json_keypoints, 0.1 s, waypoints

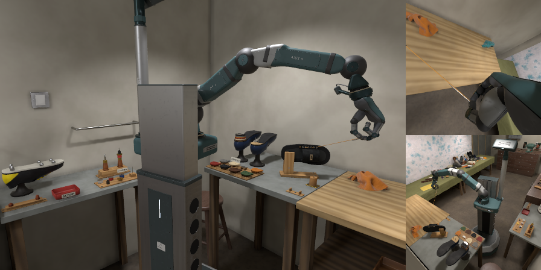R 97 -663 316, -26 23 -94, 37 -87 -32, 0, tips 18 39 106, 19 51 108, 7 45 63. Base. Camera -870 -701 495, 81 55 -19, 56 -83 0
{"arm": {"points": [128.1, -690.8, 428.1, 93.6, -654.0, 318.7, 101.0, -671.5, 312.4], "thumb": [17.8, 39.2, 106.3], "index": [19.2, 51.1, 108.0], "middle": [6.7, 45.3, 62.7]}, "base": [0.0, 0.0, 0.000]}

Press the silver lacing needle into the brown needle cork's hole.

{"arm": {"points": [127.5, -690.5, 428.2, 94.5, -653.9, 318.3, 102.0, -671.3, 312.1], "thumb": [17.9, 43.6, 103.9], "index": [19.5, 46.2, 105.0], "middle": [6.7, 44.9, 63.0]}, "base": [0.2, 0.0, 0.000]}
